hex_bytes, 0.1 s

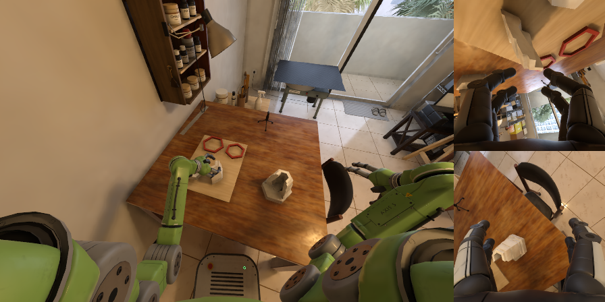R 531 535 271, 17 88 44, 45 33 -83, 126, tips 18 -74 147, 18 74 147, -18 74 147, -18 -74 147. L -72 685 455, 44 73 52, -50 -28 82, 44, tips 19 30 146, 18 -30 146, -18 -30 147, -18 30 147. Base. Camera 862, 0 78 63, 100 0 0

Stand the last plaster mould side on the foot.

8008008008008008000008008008008008008008008008008008008008037FA87B7FF80F807A6F800800800800800800800800800800800800800800800
